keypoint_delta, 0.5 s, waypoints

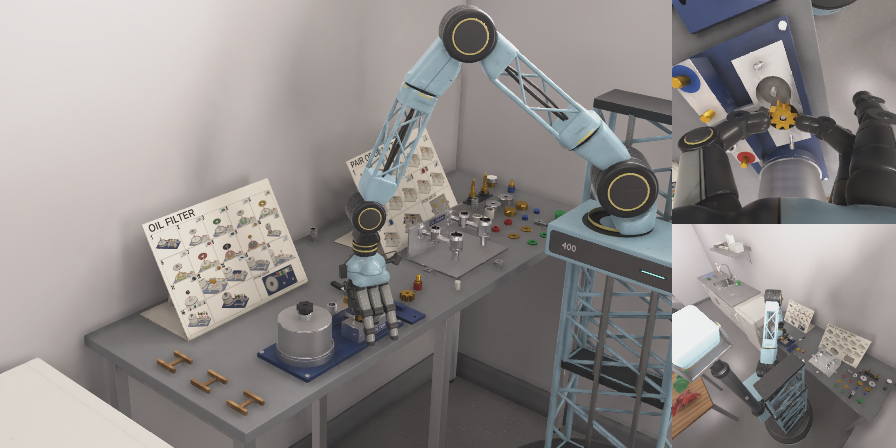R 77 1155 2007, 0 100 -1, 44 -1 -90, 30, tips 0 -29 158, 30 98 176, 0 24 160, -30 95 176. Base. Camera 1209, 0 41 91, 100 -1 0

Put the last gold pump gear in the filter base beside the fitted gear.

R500499500492500516507499484t500492500i500522486m500511500r500519489 B500500500
